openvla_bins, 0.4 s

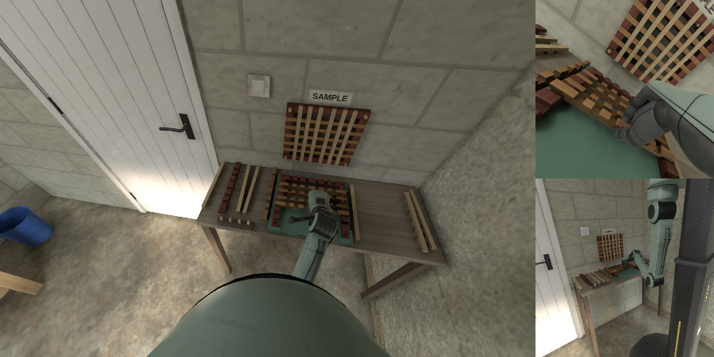R 190 127 879, 6 41 91, 21 -89 39, 2, tips 20 41 149, 21 71 150, 8 54 76, -13 51 68. Base. Head 1 49. Camera 796, 0 -66 -76

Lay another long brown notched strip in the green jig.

127 133 126 123 128 128 1 128 128 128 128 128 128 128 128 128 128 128 128 128 128 128 128 128
